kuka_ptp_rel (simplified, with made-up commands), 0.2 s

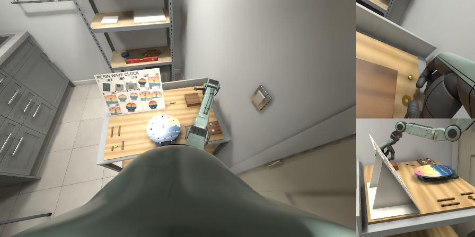R joints 22 36 66 5 -66 -8, 771 -245 43, 0 -1 -100, 97 -26 0, 17, tips 22 31 129, 23 82 130, 8 53 90, -13 48 80. Torso joints 643. Base. Camera 99 -3 789, 53 -2 -85, -4 -100 0

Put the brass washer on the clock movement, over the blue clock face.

PTP_REL {A1 0.03, A2 -0.13, A3 -0.01, A4 0.02, A5 0.15, A6 -0.04}
GRIP(17.3)
